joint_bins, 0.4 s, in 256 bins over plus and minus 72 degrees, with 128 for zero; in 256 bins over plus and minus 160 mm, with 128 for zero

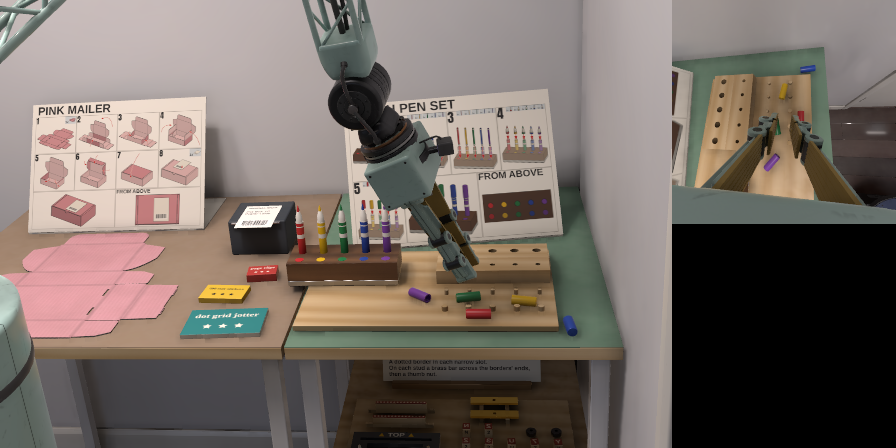R joints 41 53 113 56 -16 1, 603 -602 882, 13 -42 -90, -97 12 -20, 26. Torso joints 252. Base. Camera -761 -641 1519, 91 16 -38, 14 -99 -9

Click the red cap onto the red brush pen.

126 134 126 143 114 102 37 128 128 128 128
